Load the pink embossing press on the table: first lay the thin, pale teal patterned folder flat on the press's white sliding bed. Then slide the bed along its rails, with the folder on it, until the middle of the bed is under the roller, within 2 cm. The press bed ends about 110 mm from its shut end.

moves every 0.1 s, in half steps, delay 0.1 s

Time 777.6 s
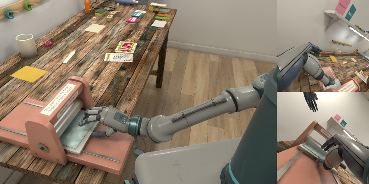C538 R464634374425564518438423515046t515524622i521585623m504584623r487584620l472584606e595592374 L405573337528544585594505466093t515510622i521397619m504395623r487394619l472398598e437624239

R574442482501500503500t500476498m500513499l500510495
R575442489501498503500 L500500500
R578450505502498505500t500494499
R575462517503500511500e597520449
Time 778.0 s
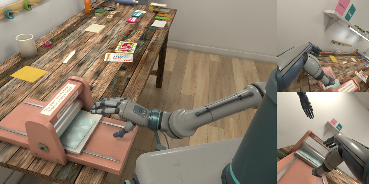C538 R479622370424562518439422515093t515493622i521603619m504605623r487605619l472602598e611584370 L406573337529544585594505466093t515510622i521397619m504395623r487394619l472398598e437624240

R562474521502500513500
R542484519
R519494511501500503500
hold
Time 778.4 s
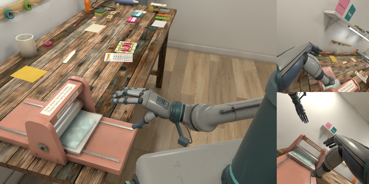C538 R493615374420557519445418513093t515490622i521603619m504605623r487605619l472602598e627588360 L406572337528544585594505466093t515510622i521397619m504395623r487394619l472398598e436624240

R500500500
hold
hold
hold
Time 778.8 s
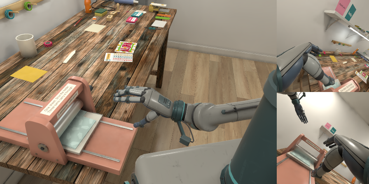C538 R493615374419556520446417513093t515490622i521603619m504605623r487605619l472602598e628588360 L406573337528544585594505466093t515510622i521397619m504395623r487394619l472398598e437624240

hold
hold
hold
hold
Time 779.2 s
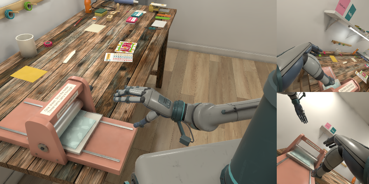C538 R493615374419556520446417513093t515490622i521603619m504605623r487605619l472602598e628588360 L406573337528544585594505466093t515510622i521397619m504395623r487394619l472398598e437624240

hold
hold
hold
hold
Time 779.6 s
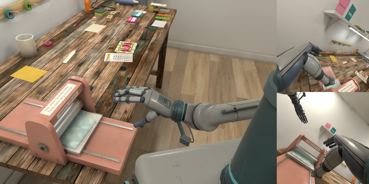C538 R493615374419556520446417513093t515490622i521603619m504605623r487605619l472602598e628588360 L406573337528544585594505466093t515510622i521397619m504395623r487394619l472398598e437624240

done
